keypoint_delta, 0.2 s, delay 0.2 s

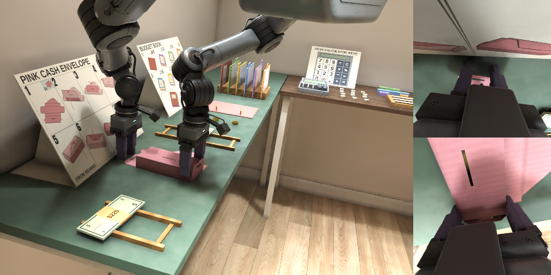R 0 456 935, 0 100 0, 39 0 92, 82. L -199 477 1024, 0 100 0, 38 0 92, 35. Base. Camera 489, 3 37 93, 100 -9 0

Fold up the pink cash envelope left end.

R500500500502500505498500497 L508502496500500505497500497 B500500500
